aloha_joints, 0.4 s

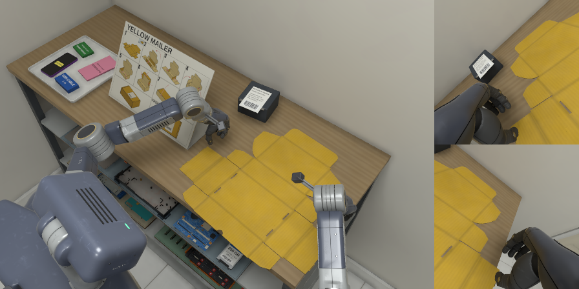R joints 41 85 -73 80 62 -82 39, 604 -220 978, -12 1 -99, 99 -6 -12, 36, tips 15 21 124, 21 72 126, 4 72 125, -12 73 122, -28 75 109. L joints 36 80 -68 72 59 -80 27, 632 214 965, -12 1 -99, -99 7 12, 36, tips 15 -21 125, 21 -72 126, 4 -72 125, -12 -73 122, -28 -75 109. Torso joints 530. Base. Camera -31 -360 2011, 48 41 -78, 65 -76 0
[0.631, 1.398, -1.187, 1.255, 1.036, -1.396, 0.463, 0.38, 0.015, -0.021, 0.125, 0.021, -0.072, 0.126, 0.004, -0.072, 0.125, -0.012, -0.073, 0.122, -0.028, -0.075, 0.109, 0.713, 1.475, -1.275, 1.394, 1.086, -1.433, 0.686, 0.38, 0.015, 0.021, 0.124, 0.021, 0.072, 0.126, 0.004, 0.072, 0.125, -0.012, 0.073, 0.122, -0.028, 0.075, 0.109, 0.530, 0.000, 0.000, 0.000]

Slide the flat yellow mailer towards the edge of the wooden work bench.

[0.634, 1.306, -1.237, 1.236, 0.975, -1.309, 0.458, 0.37, 0.015, -0.021, 0.125, 0.021, -0.072, 0.126, 0.004, -0.072, 0.125, -0.012, -0.073, 0.122, -0.028, -0.076, 0.109, 0.719, 1.377, -1.370, 1.379, 1.006, -1.318, 0.703, 0.37, 0.015, 0.021, 0.125, 0.021, 0.072, 0.126, 0.004, 0.072, 0.125, -0.012, 0.073, 0.122, -0.028, 0.075, 0.109, 0.530, 0.000, 0.000, 0.000]
